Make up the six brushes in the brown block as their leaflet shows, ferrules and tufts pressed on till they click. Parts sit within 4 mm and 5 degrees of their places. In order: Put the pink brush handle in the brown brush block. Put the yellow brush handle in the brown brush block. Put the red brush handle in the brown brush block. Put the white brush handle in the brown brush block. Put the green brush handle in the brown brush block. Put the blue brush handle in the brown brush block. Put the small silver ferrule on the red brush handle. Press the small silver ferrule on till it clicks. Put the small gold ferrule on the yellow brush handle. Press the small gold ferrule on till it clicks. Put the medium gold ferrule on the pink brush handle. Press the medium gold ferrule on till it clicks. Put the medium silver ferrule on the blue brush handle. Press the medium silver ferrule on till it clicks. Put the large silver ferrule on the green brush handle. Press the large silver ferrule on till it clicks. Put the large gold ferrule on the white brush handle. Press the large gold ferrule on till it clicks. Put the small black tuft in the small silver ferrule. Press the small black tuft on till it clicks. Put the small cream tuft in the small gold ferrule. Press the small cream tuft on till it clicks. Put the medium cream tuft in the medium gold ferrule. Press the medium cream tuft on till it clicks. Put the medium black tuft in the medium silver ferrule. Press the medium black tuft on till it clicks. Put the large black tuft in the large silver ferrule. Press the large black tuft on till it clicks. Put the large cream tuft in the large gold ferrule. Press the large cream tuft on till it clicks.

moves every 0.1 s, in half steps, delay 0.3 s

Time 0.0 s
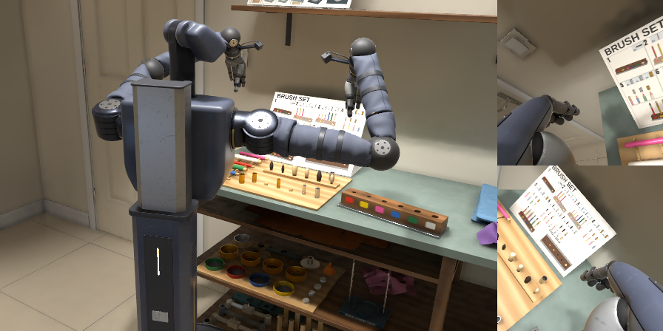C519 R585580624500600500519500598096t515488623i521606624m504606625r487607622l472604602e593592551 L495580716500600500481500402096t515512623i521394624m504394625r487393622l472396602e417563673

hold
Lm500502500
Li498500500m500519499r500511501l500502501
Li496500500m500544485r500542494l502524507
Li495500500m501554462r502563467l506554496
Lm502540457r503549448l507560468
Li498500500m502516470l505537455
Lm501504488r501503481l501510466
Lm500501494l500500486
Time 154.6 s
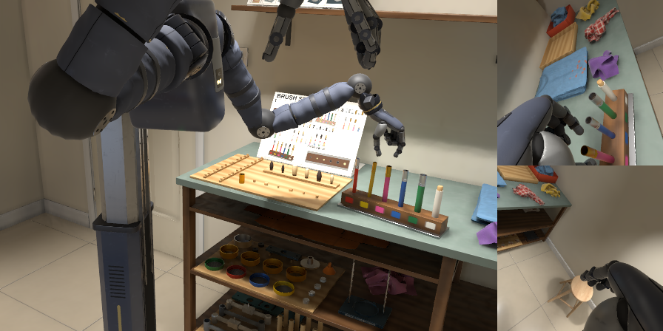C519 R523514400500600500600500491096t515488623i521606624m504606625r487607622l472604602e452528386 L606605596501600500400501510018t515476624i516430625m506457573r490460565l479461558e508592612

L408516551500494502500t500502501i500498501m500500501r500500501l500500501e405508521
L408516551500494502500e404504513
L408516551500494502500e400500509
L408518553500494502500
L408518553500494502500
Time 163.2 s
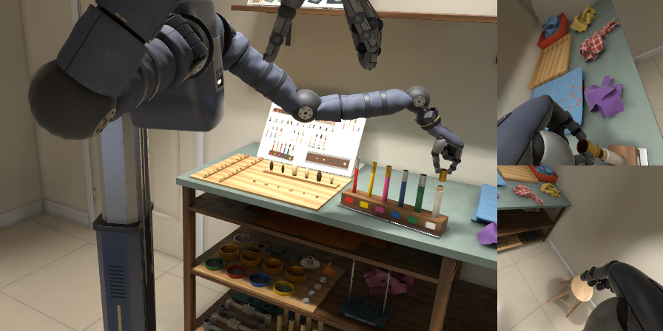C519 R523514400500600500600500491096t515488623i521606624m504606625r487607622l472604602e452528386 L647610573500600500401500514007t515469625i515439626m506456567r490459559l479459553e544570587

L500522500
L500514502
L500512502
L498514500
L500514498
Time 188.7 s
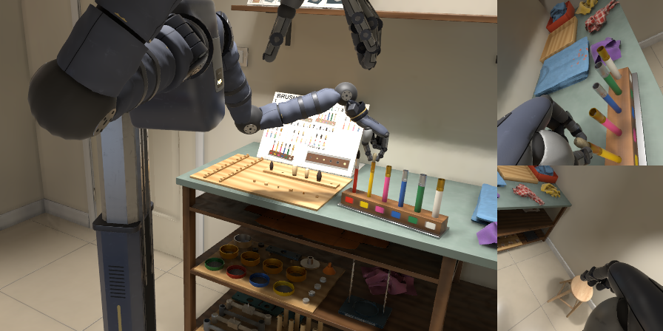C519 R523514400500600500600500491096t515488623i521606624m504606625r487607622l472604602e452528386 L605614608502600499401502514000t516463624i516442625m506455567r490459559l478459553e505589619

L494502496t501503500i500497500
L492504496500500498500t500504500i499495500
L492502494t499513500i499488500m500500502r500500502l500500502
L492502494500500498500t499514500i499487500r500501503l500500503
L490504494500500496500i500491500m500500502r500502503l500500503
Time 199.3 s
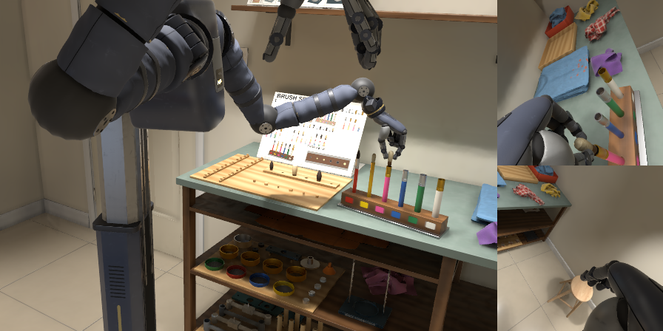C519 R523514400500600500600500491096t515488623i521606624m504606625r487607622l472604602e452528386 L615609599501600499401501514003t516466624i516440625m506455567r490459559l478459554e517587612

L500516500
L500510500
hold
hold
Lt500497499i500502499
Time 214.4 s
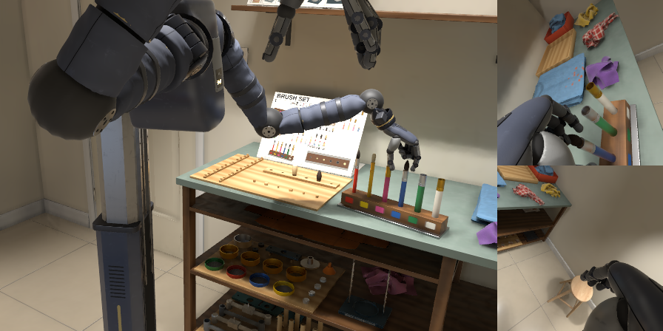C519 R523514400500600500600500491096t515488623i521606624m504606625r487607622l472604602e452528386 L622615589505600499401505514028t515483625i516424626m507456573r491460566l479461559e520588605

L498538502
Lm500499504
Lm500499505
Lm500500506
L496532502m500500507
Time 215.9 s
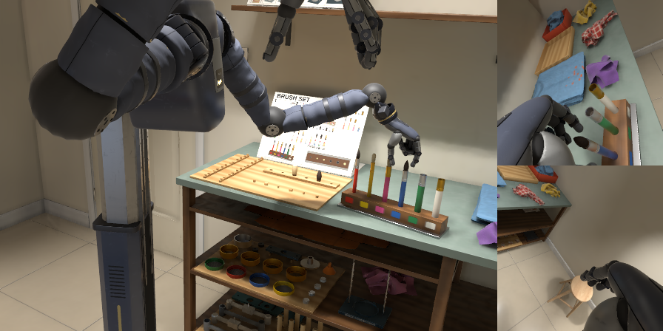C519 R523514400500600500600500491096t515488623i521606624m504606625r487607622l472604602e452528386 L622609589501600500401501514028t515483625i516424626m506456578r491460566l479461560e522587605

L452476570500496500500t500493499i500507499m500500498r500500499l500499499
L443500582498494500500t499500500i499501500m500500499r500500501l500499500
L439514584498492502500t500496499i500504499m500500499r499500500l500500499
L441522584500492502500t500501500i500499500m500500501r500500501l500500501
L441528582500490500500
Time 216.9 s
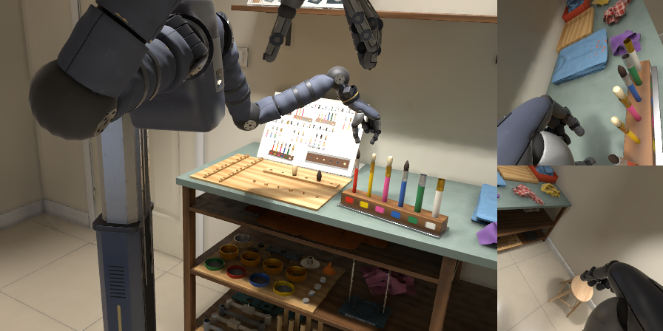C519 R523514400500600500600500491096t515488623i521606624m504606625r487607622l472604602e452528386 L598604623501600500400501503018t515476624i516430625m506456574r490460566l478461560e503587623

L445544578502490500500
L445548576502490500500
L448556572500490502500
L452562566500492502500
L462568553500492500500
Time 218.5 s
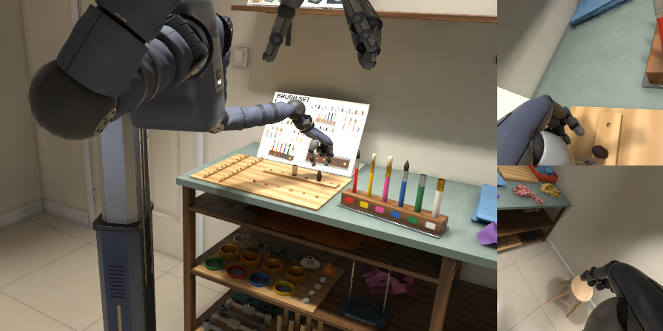C519 R523514400500600500600500491096t515488623i521606624m504606625r487607622l472604602e452528386 L572638660500600499401500485018t515476624i516430625m506456574r491460566l478461560e476591625

L500540500t500498500i500503500m500500499r500500499l500500499
L500530500t500496500i500504500m500500497r500500497l500500498
L500518500t500499500i500501500m500500501r500499500l500501500
Lt500501500i500498500r500500501l500500501
Lm500500502
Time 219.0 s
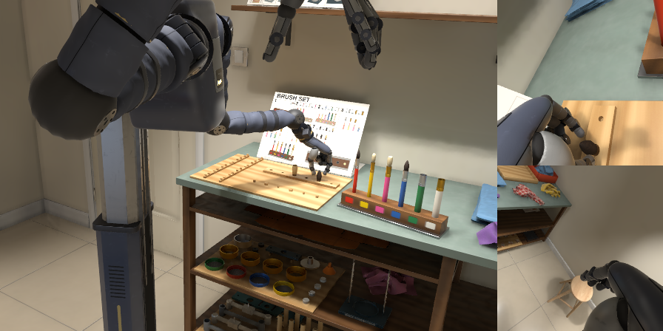C519 R523514400500600500600500491096t515488623i521606624m504606625r487607622l472604602e452528386 L572647660500600499401500485013t515473624i515433625m506456573r490460565l479461559e477592623

Lt500498500i500503500
Lt500497500
Lt500496500
Lt500497500i500504500
Lt500497500i500504500
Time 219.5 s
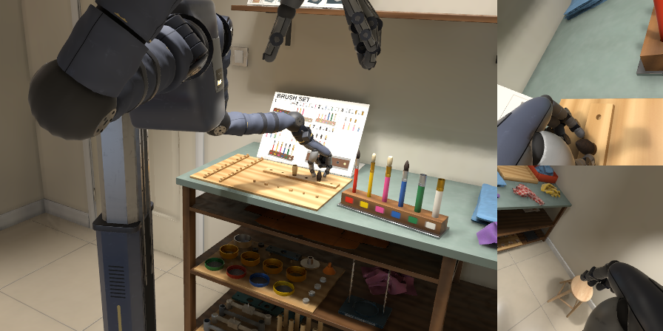C519 R523514400500600500600500491096t515488623i521606624m504606625r487607622l472604602e452528386 L572649660500600500401500485012t515472624i516434625m506457574r490460566l478461560e478592622

Li500504500
Li500502499
L500502500t500496499i500504498m500500497r500499498l501500497
L500500500r500500497
L500488500t500494499i501505499m500500497r500500497
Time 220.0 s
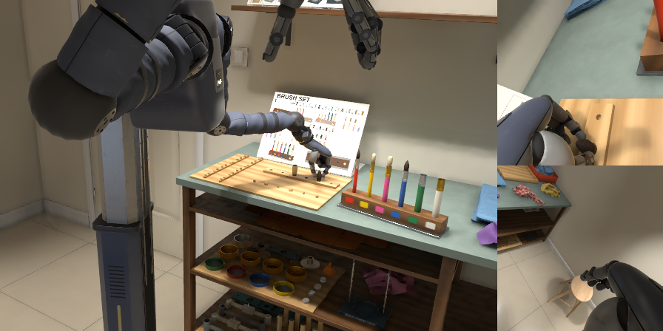C519 R523514400500600500600500491096t515488623i521606624m504606625r487607622l472604602e452528386 L572648660500600500401500485007t515469624i516438626m506457574r490460566l478461560e478592622

L498474500m500500497r500500497l500500498
L498456500m500500497r500500497l500500498
L500448500m500500497l500499498e494496506
L500464500
L500488500m500500498r499499499l500499499
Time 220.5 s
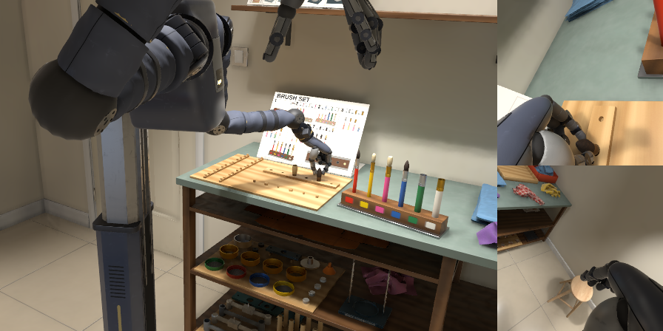C519 R523514400500600500600500491096t515488623i521606624m504606625r487607622l472604602e452528386 L572643660500600500401500485006t515468624i516438625m506456569r490460561l479461556e477592624

hold
hold
L517480483
L537462465
L554456450500504500500
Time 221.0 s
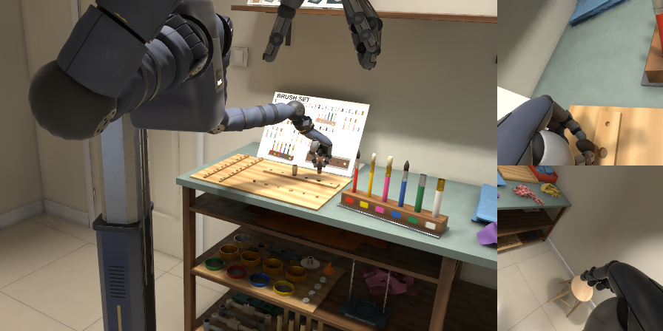C519 R523514400500600500600500491096t515488623i521606624m504606625r487607622l472604602e452528386 L572639660500600500401500485006t515468624i516438625m506456567r490459560l478459554e476592624

L564460444500506500500
L572462440500506502500
L574464439500508502500
L574466439500510500500
L572466438500510500500
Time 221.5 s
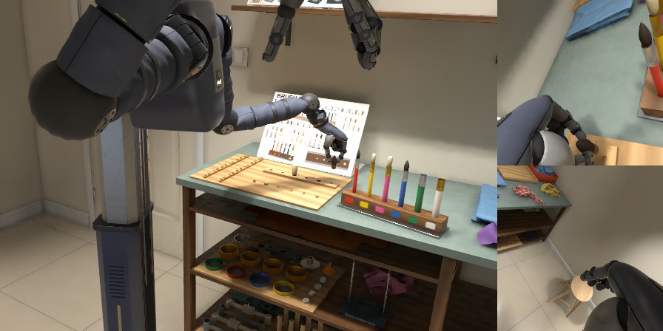C519 R523514400500600500600500491096t515488623i521606624m504606625r487607622l472604602e452528386 L584629649500600500401500488006t515468624i516438625m506456567r490459560l478459554e484592623

L572466436500508500500
L572466436498508500500
L570468434498510500500
L568468432500510500500e569484464
L566468430500510500500
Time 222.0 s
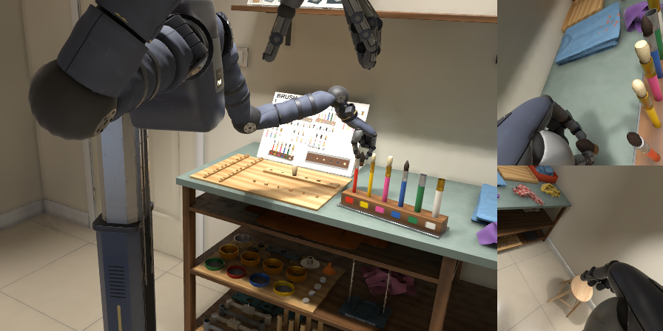C519 R523514400500600500600500491096t515488623i521606624m504606625r487607622l472604602e452528386 L604620632499600500400499496006t515468624i516438625m506456567r490459560l478459554e503589620

L563468424500510500500
L559470422500510500500
L557472420500508500500
L551472416500508500500
L543474414500508500500
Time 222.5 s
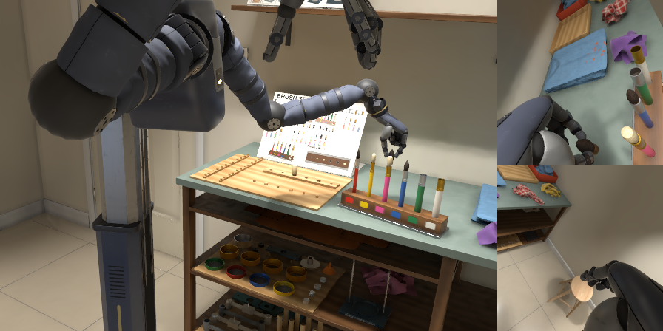C519 R523514400500600500600500491096t515488623i521606624m504606625r487607622l472604602e452528386 L623611612498600500400498505006t515468624i516438625m506456567r490459560l478459554e522584611

L533480419498508500500
L525486425
L516494439500504498500
L506504456
L501504476
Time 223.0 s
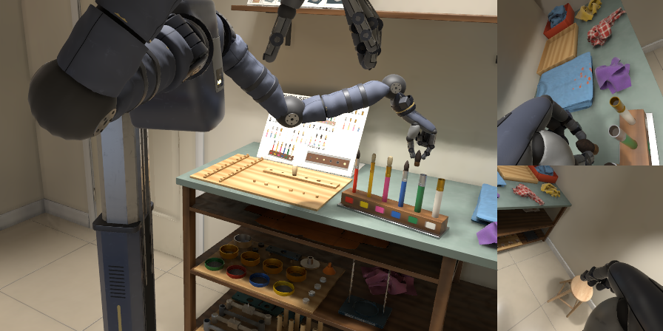C519 R523514400500600500600500491096t515488623i521606624m504606625r487607622l472604602e452528386 L635605590497600499401497513006t515468624i516438625m506456567r490459560l478459554e535578600

hold
L500500502
Lt501494498r500499499
hold
L500500500
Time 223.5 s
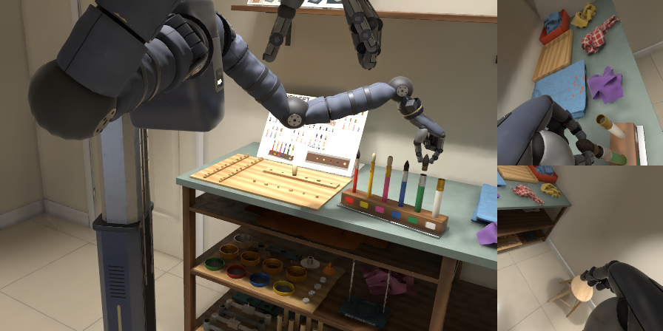C519 R523514400500600500600500491096t515488623i521606624m504606625r487607622l472604602e452528386 L636605582498600499401498514006t515468624i516438625m506456567r490459560l478459554e537577595

L500504500
L500514500
L500518500
L500516500
L500514500
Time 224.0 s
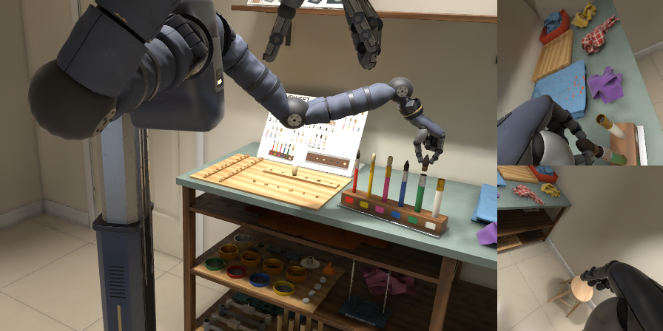C519 R523514400500600500600500491096t515488623i521606624m504606625r487607622l472604602e452528386 L636606582498600499401498514006t516468624i516438625m506456567r490458559l478459554e537577595

L498514500
L498514500
L500516500
L500514500
hold
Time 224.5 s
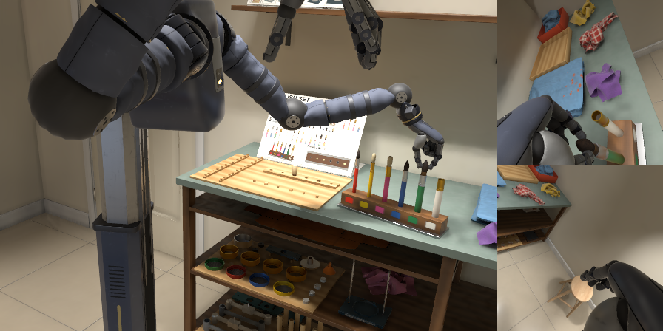C519 R523514400500600500600500491096t515488623i521606624m504606625r487607622l472604602e452528386 L636610582498600499401498514006t516468624i516438625m506456567r490458559l478459554e536578594

hold
Lt500496499i500504499
L500500500t500499500i500501500
L498500500t500501500i500499500
L496500498500500498500t500502500i500498500
L496500498t500503500i500497500
L496500498500500496500t500504500i500496500
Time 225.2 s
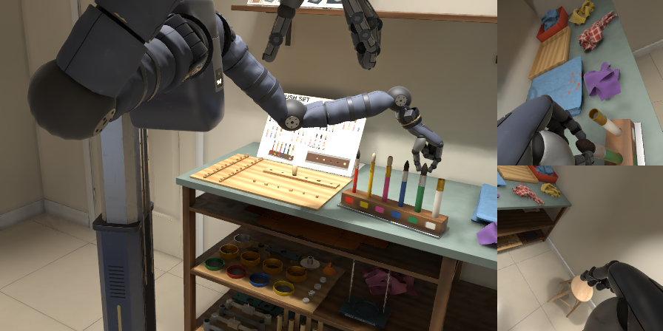C519 R523514400500600500600500491096t515488623i521606624m504606625r487607622l472604602e452528386 L636612582498600499401498514007t515469624i516438626m506456567r490458559l478459554e536579594

L494500496t500512500i500488500m500500502r500500502l500501502
L492502496500500496500t500513500i500487500r500500503l500501504
L492500496500500496500m500500506r500500504
L490500496500500496500m500500506l501501503
L488500494500500494500i499499500r500500502l501500502
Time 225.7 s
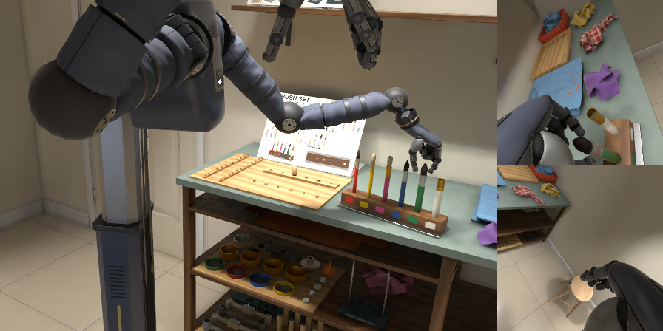C519 R523514400500600500600500491096t515488623i521606624m504606625r487607622l472604602e452528386 L635612581501600499401501514020t515478624i516428626m506456568r490459560l478460555e534581594

L488502494500500494500r500500502
L494504498l500500501
L498508500r500501501
L500516500r500501501
L498522500
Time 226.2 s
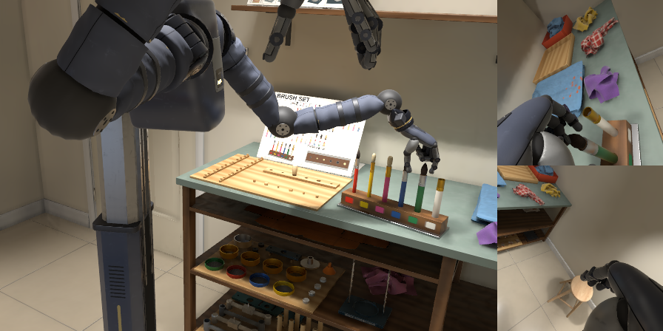C519 R523514400500600500600500491096t515488623i521606624m504606625r487607622l472604602e452528386 L632613580505600499401505514031t515485624i515422626m506456574r490459565l479461559e529585595

L496530500
L496540500
L496540502
hold
hold
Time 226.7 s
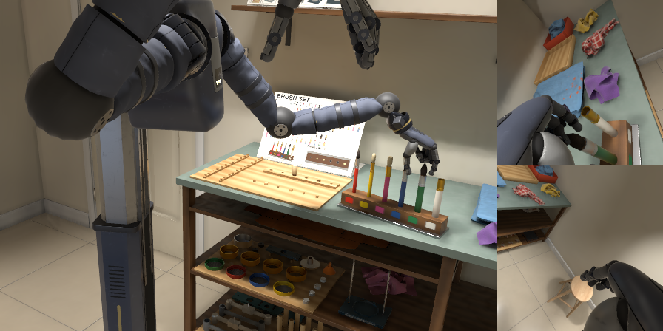C519 R522514400500600500600500491096t515488623i521606624m504606625r487607622l472604602e452528386 L632614580507600499401507514031t515485624i515422626m507456571r490460566l478461560e529585595

L496522502m499500505
L494506502m499500506
L498496502m499500506
L500486502m500500506
L502476502500500508500
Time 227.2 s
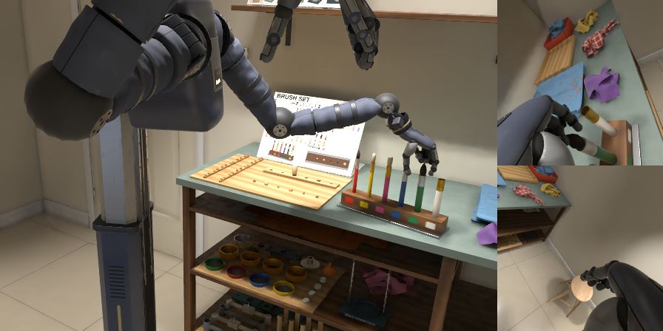C519 R523515400500600500600500491096t515488623i521606624m504606625r487607622l472604602e452528386 L632614580507600500401507514031t515485624i515422626m506457572r490460566l478461560e528586595

L504464504500500510500m501500500
L506450504500500508500m500500498
L504444510t500496500i500505500m500500497
L493458540t500495500
L479482575500498500500i500506500
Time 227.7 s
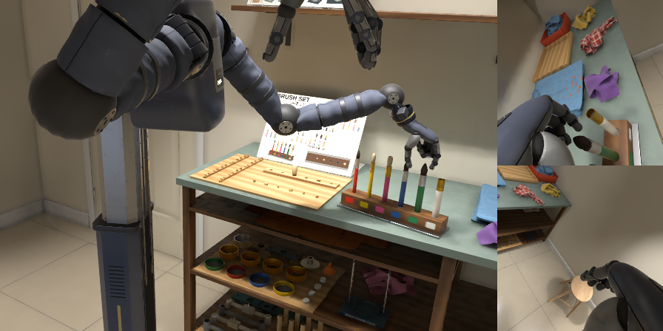C519 R523514400500600500600500491096t515488623i521606624m504606625r487607622l472604602e452528386 L632608580501600500401501514031t515485624i515421626m506457577r490460566l478461560e532583595

L461502593500496500500t500496500i500504500
L453512598500496500500t500501500i500502500
L445520594500494500500t500496500i501506499m500500498r500500499l501500499
L441522588500494500500t500498500i500501500m500499500r500500501l501500500
L437522584500492500500t500497499i500504499m500499500r500501500
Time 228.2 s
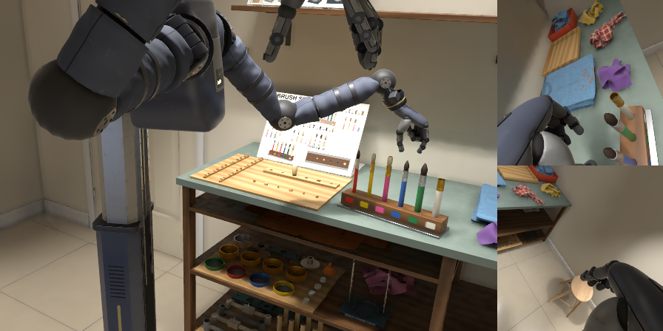C519 R523514400500600500600500491096t515488623i521606624m504606625r487607622l472604602e452528386 L627602597500600500401500512022t515479624i515428626m506457574r490460566l478461560e530581603

L433524584500492502500t500499500i500498500m500500501r500500501e435520536
L429526582500492502500i500499500
L427526579500492500500
L427526575500492500500
L424526573500492502500
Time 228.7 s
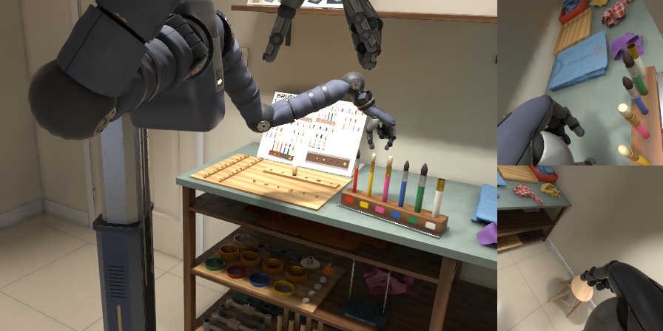C519 R523514400500600500600500491096t515488623i521606624m504606625r487607622l472604602e452528386 L610608620500600500400500505019t515477624i516430625m506456574r490460566l479461560e513587616

L422526571500492502500
L420528571500490500500
L420530569500490500500
L418532569500492502500
L418532569500492502500e436502500
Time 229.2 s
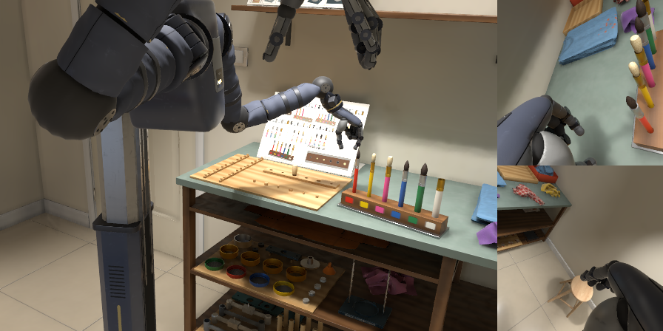C519 R523514400500600500600500491096t515488623i521606624m504606625r487607622l472604602e452528386 L589615641500600500400500498019t515477624i516430625m506457574r490460566l479461560e493590624

L420534567500492500500
L422536565500492500500
L424538565500494500500
L430544560500494502500
L440546552
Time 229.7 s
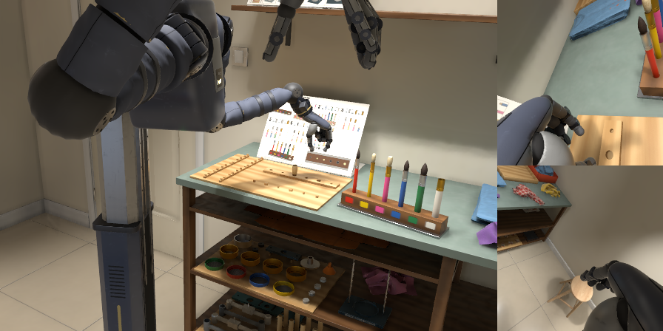C519 R523514400500600500600500491096t515488623i521606624m504606625r487607622l472604602e452528386 L567624659501600500401501489019t515477624i516430625m506457574r490460566l479461560e474591625

L459546537502496500500
L477542523
L490526508
hold
hold
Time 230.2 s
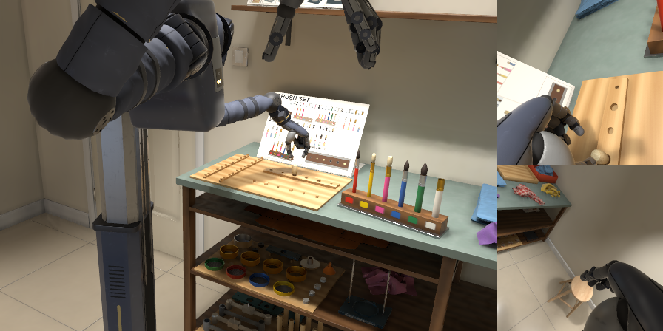C519 R523514400500600500600500491096t515488623i521606624m504606625r487607622l472604602e452528386 L551636673500600500401500485019t515477624i516430625m506457574r490460566l479461560e464590624

hold
L500520500t500498500i500501500
L500540500t500494499i500505499m500500498r500500498l500500498
L500546500t500499500i500501500m500499500r500500499l499500500
L500540500t500495499i500504499m500500498r500500498l500500499
L500528500t500501500i500499500m500500501r500500501l500500501
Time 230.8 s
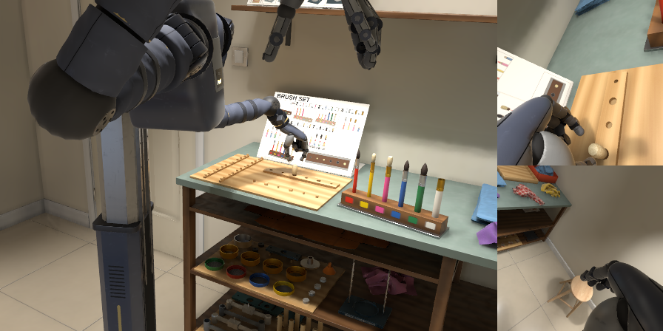C519 R523514400500600500600500491096t515488623i521606624m504606625r487607622l472604602e452528386 L550639673500600500401500485018t515476624i516430625m506457574r490460566l479461560e464590623

L500516500t500496499i500504499m500500499r500500499l501500499
Li500503500m500500497r500500497l501500497
L500502500t500497500r500500497l501500497
Lt499501501i499499501m500500502r500500502l500500502
Lt499500501i499501501m500500504
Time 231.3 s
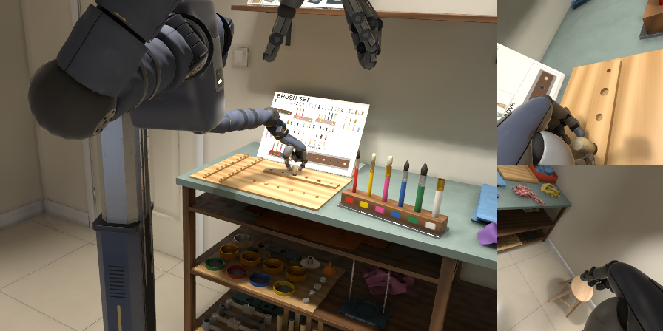C519 R523514400500600500600500491096t515488623i521606624m504606625r487607622l472604602e452528386 L550648673500600500401500485013t516472623i516433624m506457573r490460565l479461559e466592622

Lt500498501i500502501
Lt500496500i500505500
Lt500496500i501506500
Lt499500500i500503500
Lt501496499i501505498m500500499r500500499l500500499
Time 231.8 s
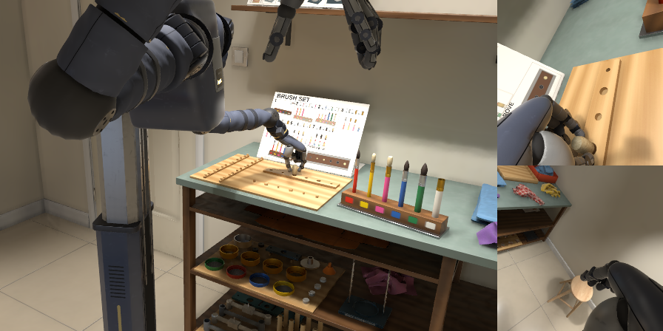C519 R523514400500600500600500491096t515488623i521606624m504606625r487607622l472604602e452528386 L550649673500600500401500485009t515470624i515436626m506457574r490460566l479461559e466592622

Lt501494498i501506498m500500497r500500497l500500497
L500498500t501492498i501506498l501500497
L500488500m500500497r500500497
L500476500m500500497r500500497l501499498
L498458500m500500497
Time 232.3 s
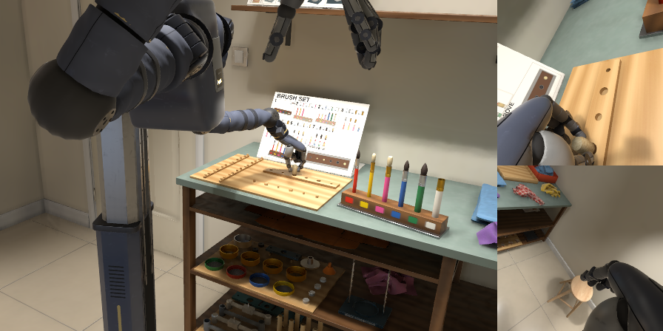C519 R523514400500600500600500491096t515488623i521606624m504606625r487607622l472604602e452528386 L550649673500600500401500485006t515469624i516439625m506456573r490460564l478461558e466592622

L498446500e492496508
L500462500m500500497r500499498l500499498
hold
hold
hold
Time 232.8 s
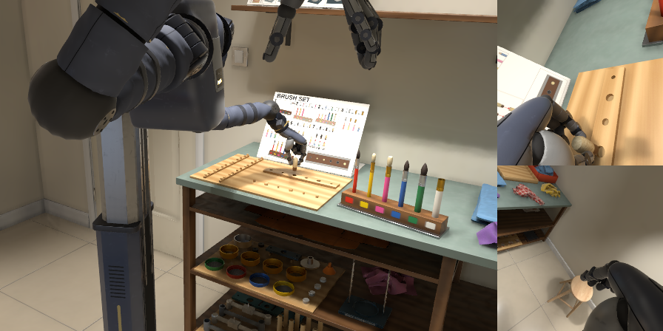C519 R523514400500600500600500491096t515488623i521606624m504606625r487607622l472604602e452528386 L550639673501600501401501485006t515468624i516439625m507456568r490460561l479460555e464591623

hold
L519480483
L541462463
L560456448500502500500
L570458442498504500500
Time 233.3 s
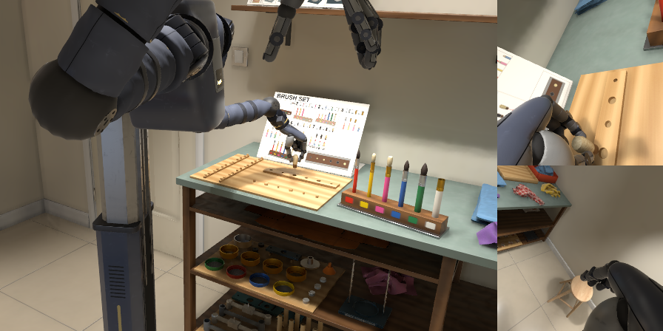C519 R523514400500600500600500491096t515488623i521606624m504606625r487607622l472604602e452528386 L550639673500600500401500485006t515468624i516439625m507456566r490459559l479459553e464591623

L576458439498506500500
L578460439500506500500
L580460437500506500500
L580462437500506500500
L578462437500506498500e570500490
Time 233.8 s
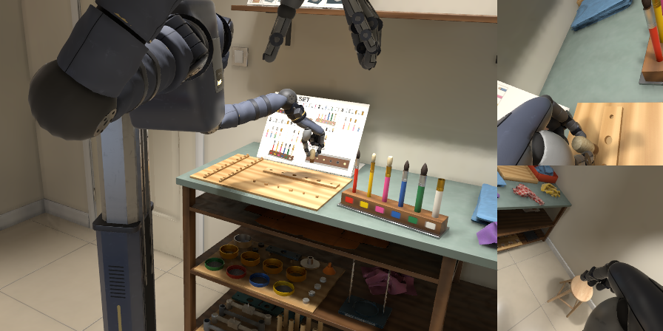C519 R523514400500600500600500491096t515488623i521606624m504606625r487607622l472604602e452528386 L566628660500600500401500487006t515468624i516439625m507456566r490459559l479459553e473592624

L578464437500506498500
L578466435500508500500
L578466435500508500500
L578466435500508498500
L576466431500508498500
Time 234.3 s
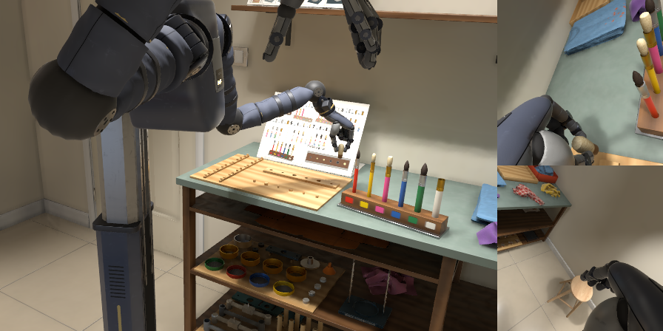C519 R523514400500600500600500491096t515488623i521606624m504606625r487607622l472604602e452528386 L588618643501600500400501493006t515468624i516439625m507456566r490459559l479459553e490591622

L574466429500508498500
L574468429500506500500
L574468429500506500500
L571470426500508498500
L569472424500508498500
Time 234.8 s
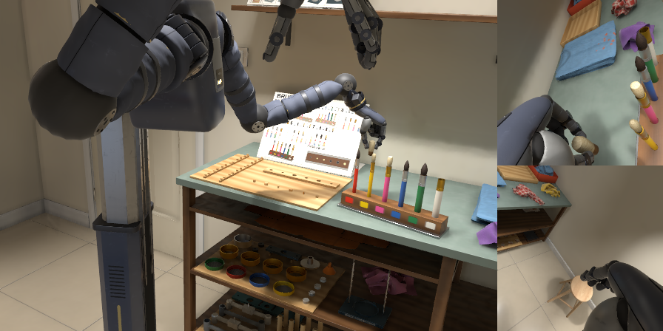C519 R523514400500600500600500491096t515488623i521606624m504606625r487607622l472604602e452528386 L609608624501600500400501501006t515468624i516439625m507456566r490459559l479459553e511587617

L567472422500506498500
L565474418500506498500
L561480414500506498500
L557486412500506500500
L553494412500506500500
